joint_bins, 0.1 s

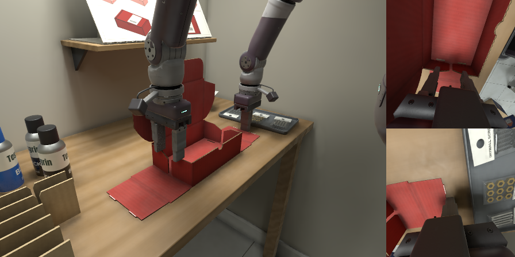R joints 6 60 28 69 -1 24 -7, 492 -237 12, 0 0 -100, 2 -100 0, 0. L joints -8 50 25 80 1 25 -83, 487 124 74, 0 -1 -100, -100 -1 0, 52. Torso joints 754. Base. Camera 129 446 347, 60 -68 -41, -74 -67 2

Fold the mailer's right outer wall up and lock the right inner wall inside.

127 128 128 128 128 128 129 0 128 128 128 128 128 128 128 144 128 128 128 128
